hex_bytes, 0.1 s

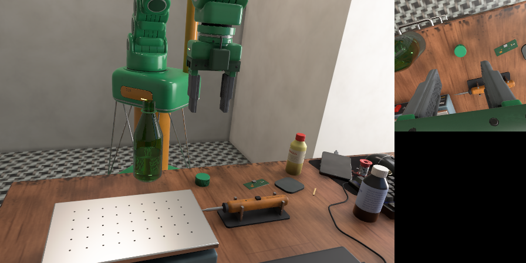R 36 158 567, 0 100 1, 97 0 24, 56. Camera 330, 3 36 93, 100 -8 0

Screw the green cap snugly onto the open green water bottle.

7D17F49597F97FC5EB677
